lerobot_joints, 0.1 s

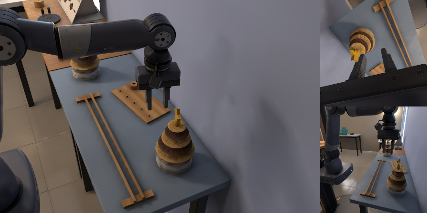R joints 9 30 60 0 89 -86, 549 -79 1159, 1 0 -100, -97 22 -1, 36. Torso joints 527. Base. Camera 240 -704 1745, 35 68 -65, 90 -43 3
{"j1.pos": 9.2, "j2.pos": 30.1, "j3.pos": 60.0, "j4.pos": -0.1, "j5.pos": 89.2, "j6.pos": -86.3, "grip.pos": 32, "t1.pos": 527.4, "forward.pos": 0.0, "left.pos": 0.0, "turn_left.pos": 0.0}

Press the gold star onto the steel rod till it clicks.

{"j1.pos": 9.3, "j2.pos": 28.4, "j3.pos": 61.9, "j4.pos": -0.1, "j5.pos": 89.2, "j6.pos": -86.5, "grip.pos": 32, "t1.pos": 527.3, "forward.pos": 0.0, "left.pos": 0.2, "turn_left.pos": 0.0}
